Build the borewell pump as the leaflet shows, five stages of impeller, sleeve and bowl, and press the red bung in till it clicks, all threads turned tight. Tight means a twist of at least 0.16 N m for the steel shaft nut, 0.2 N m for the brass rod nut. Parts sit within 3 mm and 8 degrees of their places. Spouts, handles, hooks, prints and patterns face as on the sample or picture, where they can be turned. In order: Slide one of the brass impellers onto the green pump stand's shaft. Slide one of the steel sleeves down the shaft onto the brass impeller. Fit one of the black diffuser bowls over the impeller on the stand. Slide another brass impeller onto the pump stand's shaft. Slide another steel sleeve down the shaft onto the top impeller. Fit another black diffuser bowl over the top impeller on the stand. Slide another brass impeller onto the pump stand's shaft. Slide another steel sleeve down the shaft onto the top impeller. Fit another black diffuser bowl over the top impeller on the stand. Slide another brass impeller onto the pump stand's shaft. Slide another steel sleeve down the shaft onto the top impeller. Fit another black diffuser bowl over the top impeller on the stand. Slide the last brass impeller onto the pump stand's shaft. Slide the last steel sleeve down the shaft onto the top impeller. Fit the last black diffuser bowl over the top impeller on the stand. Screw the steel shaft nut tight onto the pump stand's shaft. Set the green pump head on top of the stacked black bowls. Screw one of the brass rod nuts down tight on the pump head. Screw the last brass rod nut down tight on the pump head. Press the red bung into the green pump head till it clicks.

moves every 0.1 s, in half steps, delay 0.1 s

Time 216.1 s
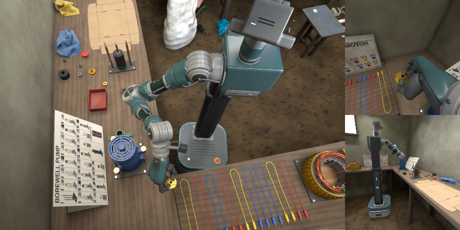C565 R508733287543587475451500413005t518533606i518560608m507545562r490542556l478542551e468738383

hold
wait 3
R504498502
R505498501
hold
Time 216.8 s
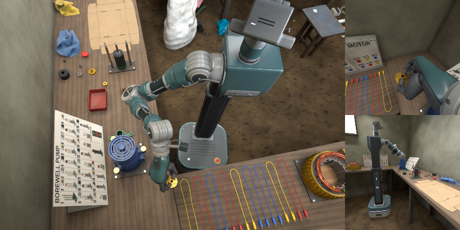C565 R508732288543587476451500413005t518533606i518560608m507545562r490542556l478542551e468738382

hold
hold
B499499497
B497496488
B493492475
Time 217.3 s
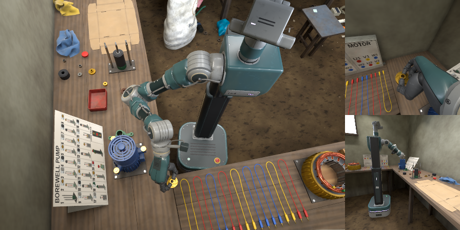C565 R508732288543587475451500413005t518533606i518560608m507545562r490542556l478542551e468738384

B489487461
B485483449
B482480438
B479478430
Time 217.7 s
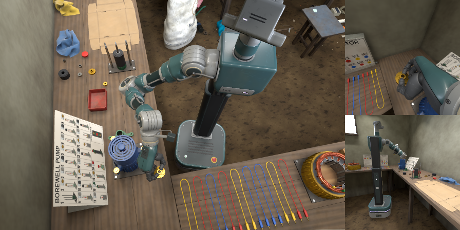C565 R490732302540587470441500420005t518533606i518560608m507545562r490542556l478542551e461738405

B477477425
B476476422
B476476421
B477476422
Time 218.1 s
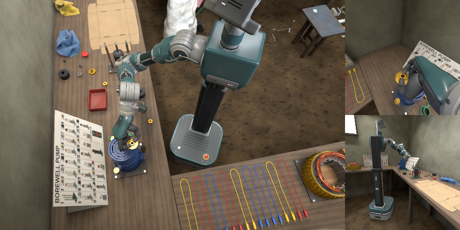C565 R462732334533587462425500434005t518533606i518560608m507545562r490542556l478542551e456738441

B479477426
B481479432
B483482441
R503500498500500500500 B486485452
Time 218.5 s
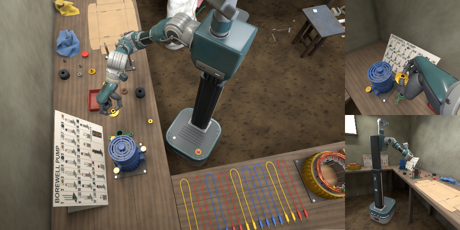C565 R442732368524587456413500451005t518533606i518560608m507545562r490542556l478542551e458738473

B489489464
B493493477
B497497490
B500496492
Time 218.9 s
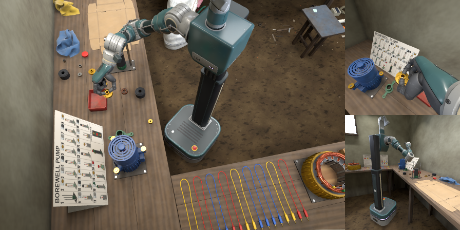C565 R436732386520587454408500460005t518533606i518560608m507545562r490542556l478542551e461738485

B501492483
B500486467
R500498507 B498480453
Rt501506498i502492496r500501500 B497474442
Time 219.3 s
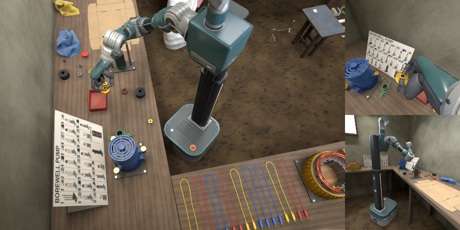C565 R430732394517587453406500466005t518533606i518560608m507545562r490542556l478542551e462738496

B497470434
B496468427
B496467423
B496466421
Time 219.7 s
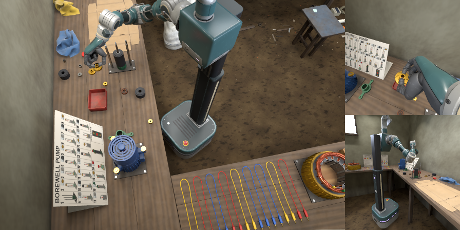C565 R417732430508587451401500485005t518533606i519560608m507545562r490543556l478542551e468738524

B496466422
B496468425
B496470430
B497474438
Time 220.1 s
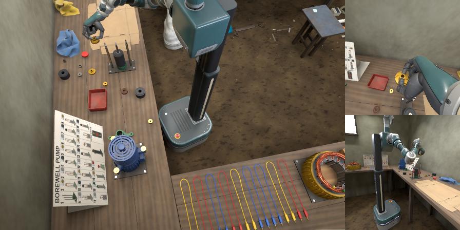C565 R411732472497587450400500507005t518533606i519560608m507545562r490543556l478542551e481738552

B498478449
B498484461
B499489474
B500495488
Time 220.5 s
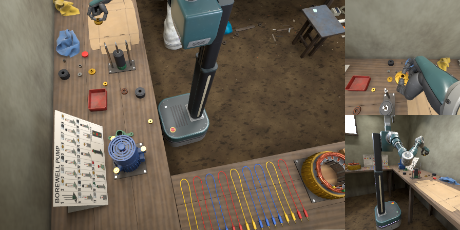C565 R412732498490587451402500520005t518533606i519560608m507545562r490543556l478542551e490738565

hold
hold
hold
hold
